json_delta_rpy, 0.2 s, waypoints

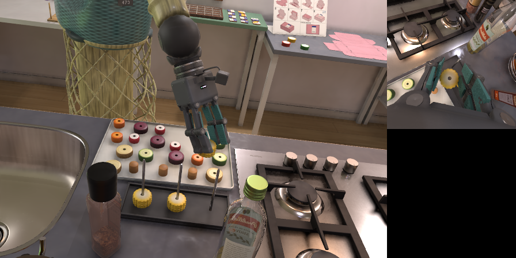R 1008 -75 172, 55 15 -82, 27 -96 0, 42. Base. Camera 1476 -419 592, -70 44 -56, 46 88 11

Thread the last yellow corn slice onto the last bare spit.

{"arm": {"position": {"x": 19.7, "y": -11.0, "z": 11.6}, "rotation": {"roll": 0.0, "pitch": -0.3, "yaw": -0.1}, "grip": 0.36}, "base": {"forward": -0.2, "left": 0.0, "turn_left": 0.0}}
